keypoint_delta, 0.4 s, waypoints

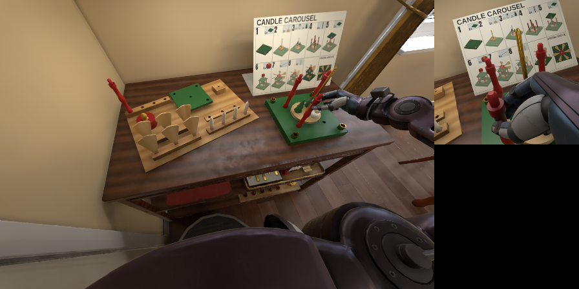R 330 344 382, -77 60 24, 31 1 95, 10, tips 13 26 105, 20 49 106, 6 50 105, -9 35 51, -18 33 46. Base. Camera 483, 0 84 55, 100 0 0

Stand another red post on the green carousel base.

R499503500498500493502500507t500495500i500504500m500505500r500500500l500500501 B500500500
